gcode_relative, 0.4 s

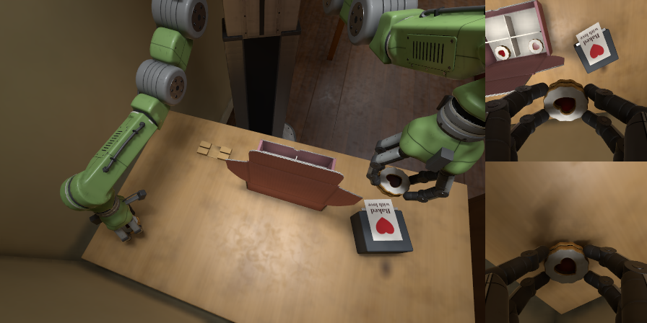R 532 -459 849, 8 -12 -99, 85 53 0, 38, tips 19 -27 146, 18 28 146, -18 30 146, -18 -29 147. L 553 188 1140, 12 -8 -99, 55 83 0, 41, tips 19 28 146, 18 -29 146, -18 -29 147, -18 28 146. Base. Camera 696 -75 1561, -44 -3 -90, 5 100 -6

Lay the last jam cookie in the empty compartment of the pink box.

T1 G91 G1 X0.6 Y-1.6 Z-1.1 A0.0 B0.0 C0.0 S23.5
T2 G91 G1 X0.7 Y-1.4 Z0.0 A0.2 B0.0 C0.0 S25.8
M100 (base) -18.9 41.3 -4.2
